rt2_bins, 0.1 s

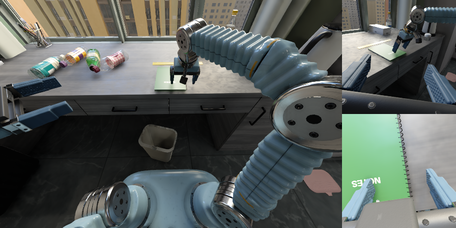R 520 -68 789, 39 1 -92, -1 -100 -2, 93. L 263 265 925, 63 -77 -7, -77 -62 -11, 94. Camera 47 -1 1105, 64 -1 -77, -2 -100 0

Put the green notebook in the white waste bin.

0 125 138 128 128 128 122 0 128 128 128 128 128 128 0
